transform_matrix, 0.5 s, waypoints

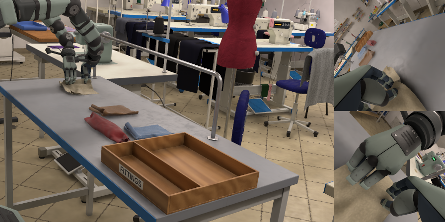R 559 34 855, 0 0 -100, 17 99 0, 1, tips 14 36 103, 18 49 104, 3 50 104, -11 47 103. L 477 50 856, -1 0 -100, 18 98 0, 2, tips 13 -35 102, 17 -48 104, 4 -51 104, -11 -48 102. Base. Camera -321 -1731 1354, 59 75 -30, 80 -59 9
right matrix: -0.985 0.171 0.004 0.559 0.171 0.985 -0.003 0.034 -0.004 -0.002 -1.000 0.855; gripper: 0.001; thumb: 0.014 0.036 0.103; index: 0.018 0.049 0.104; middle: 0.003 0.050 0.104; ring: -0.011 0.047 0.103
left matrix: -0.984 0.177 -0.011 0.477 0.177 0.984 0.005 0.050 0.011 0.003 -1.000 0.856; gripper: 0.002; thumb: 0.013 -0.035 0.102; index: 0.017 -0.048 0.104; middle: 0.004 -0.051 0.104; ring: -0.011 -0.048 0.102
base: 0.000 0.000 0.000

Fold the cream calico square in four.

right matrix: -0.997 0.072 0.004 0.553 0.072 0.997 0.035 0.043 -0.001 0.036 -0.999 0.896; gripper: 0.000; thumb: 0.014 0.041 0.100; index: 0.018 0.045 0.103; ring: -0.011 0.046 0.102
left matrix: -0.997 0.083 -0.009 0.472 0.082 0.996 0.045 0.052 0.013 0.044 -0.999 0.896; gripper: 0.000; thumb: 0.013 -0.040 0.101; index: 0.017 -0.044 0.103; middle: 0.003 -0.048 0.104; ring: -0.011 -0.046 0.102
